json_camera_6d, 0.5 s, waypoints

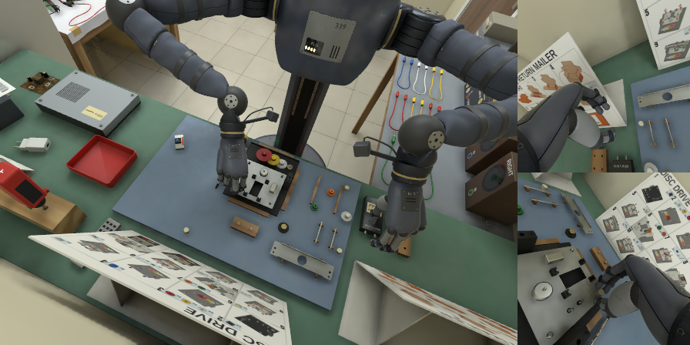R -61 35 754, -15 64 75, 15 77 -62, 9, tips 15 32 124, 24 56 125, 6 56 125, -10 43 56, -22 42 51. L 252 125 599, -10 53 84, 1 -84 54, 34, tips 15 -22 124, 24 -71 126, 6 -72 126, -10 -40 66, -21 -39 59. Camera 708, 10 -53 -84
{"right": {"position": [-0.061, 0.035, 0.754], "rotation": [0.978, -0.021, 0.209, 0.150, 0.766, -0.625], "gripper": 0.009, "thumb": [0.015, 0.032, 0.124], "index": [0.024, 0.056, 0.125], "middle": [0.006, 0.056, 0.125], "ring": [-0.010, 0.043, 0.056], "little": [-0.022, 0.042, 0.051]}, "left": {"position": [0.252, 0.125, 0.599], "rotation": [-0.995, -0.062, -0.077, 0.010, -0.843, 0.538], "gripper": 0.034, "thumb": [0.015, -0.022, 0.124], "index": [0.024, -0.071, 0.126], "middle": [0.006, -0.072, 0.126], "ring": [-0.010, -0.040, 0.066], "little": [-0.021, -0.039, 0.059]}}

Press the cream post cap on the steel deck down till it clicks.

{"right": {"position": [-0.061, 0.035, 0.754], "rotation": [0.978, -0.021, 0.209, 0.150, 0.766, -0.625], "gripper": 0.035, "thumb": [0.015, 0.022, 0.124], "index": [0.024, 0.071, 0.126], "middle": [0.006, 0.071, 0.125], "ring": [-0.010, 0.041, 0.065], "little": [-0.021, 0.038, 0.057]}, "left": {"position": [0.252, 0.125, 0.599], "rotation": [-0.995, -0.062, -0.077, 0.011, -0.843, 0.538], "gripper": 0.034, "thumb": [0.016, -0.023, 0.124], "index": [0.024, -0.071, 0.126], "middle": [0.006, -0.072, 0.126], "ring": [-0.010, -0.040, 0.066], "little": [-0.022, -0.039, 0.059]}}
